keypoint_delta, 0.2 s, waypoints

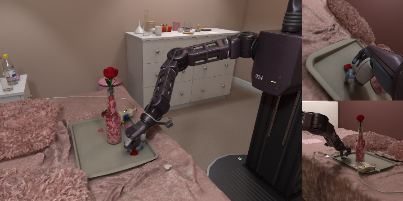R -64 505 644, -18 97 -15, -76 -24 -60, 9, tips 15 24 90, 15 54 92, 6 36 62, -9 34 55, -18 33 50. Camera 514, 0 42 91, 100 -1 0

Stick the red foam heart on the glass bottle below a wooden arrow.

R499501500497498497504501502t500504499i499500499m500500499r500500500l501500500
